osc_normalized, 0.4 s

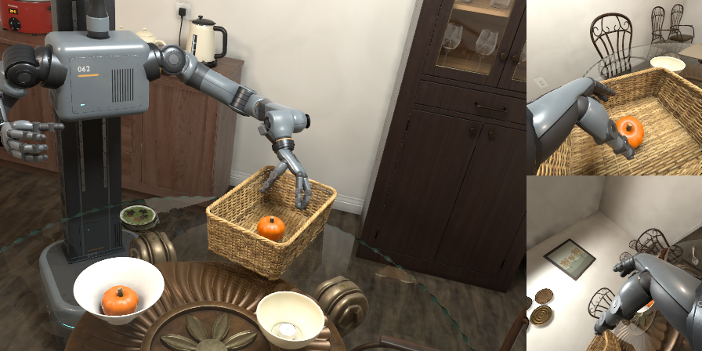R 477 -239 312, 50 86 11, 85 -51 12, 96, tips 17 -13 122, 29 106 124, 6 107 125, -18 107 121. L 660 324 125, 23 -46 -86, -89 -45 0, 96, tips 17 13 122, 29 -106 123, 6 -107 125, -18 -107 121. Camera 1630 -448 866, -71 51 -48, 52 84 12

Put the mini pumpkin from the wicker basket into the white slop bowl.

[0.000, 0.000, 0.000, 0.000, 0.000, 0.000, -1.00, 0.000, 0.000, 0.000, 0.000, 0.000, 0.000, 0.000, 0.000, 0.000, 0.000, 0.000, 0.000, 0.010, -0.022, -0.067, 0.002, 0.005, -0.008, -1.00, 0.000, 0.000, 0.000, 0.000, 0.000, 0.000, 0.000, 0.000, 0.000, 0.000, 0.000, 0.000]
